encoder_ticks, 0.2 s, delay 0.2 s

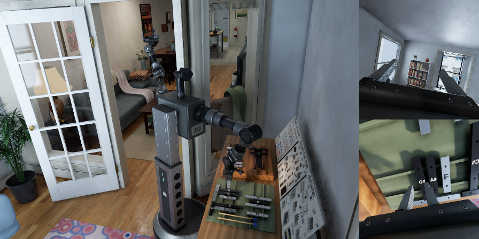R joints 42 98 -130 134 -1 -38 -36, 70 -473 68, 0 0 -100, -84 -54 0, 28. L joints 125 50 -4 55 -59 80 140, 175 491 1027, -63 -71 33, -75 66 -3, 110. Torso joints 806. Base. Camera -1086 -1409 1241, 57 71 -40, 76 -64 -6
2524,3158,565,3572,2031,1611,1633,28,3467,2622,2000,2675,1378,2963,3638,110,806,0,0,2048

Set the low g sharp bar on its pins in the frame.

2520,3152,560,3555,2043,1628,1621,28,3467,2622,2000,2675,1379,2963,3638,110,805,0,0,2048
